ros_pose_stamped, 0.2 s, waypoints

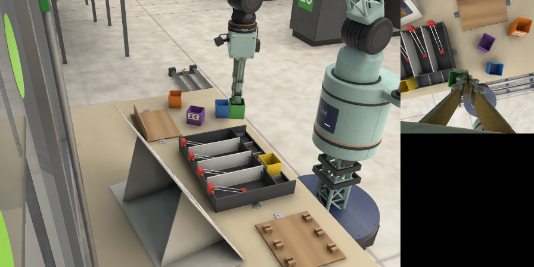R 602 66 138, 1 -1 -100, -35 -94 0, 2. Camera 1158 1164 754, -30 -79 -53, -94 35 1
pose: {position: {x: 0.6019, y: 0.0661, z: 0.1382}, orientation: {x: 0.984, y: -0.178, z: 0.005, w: 0.002}}
gripper: {position: 0.0015}

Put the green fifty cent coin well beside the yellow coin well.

pose: {position: {x: 0.6045, y: 0.1245, z: 0.1390}, orientation: {x: 0.993, y: -0.121, z: 0.001, w: -0.001}}
gripper: {position: 0.0000}
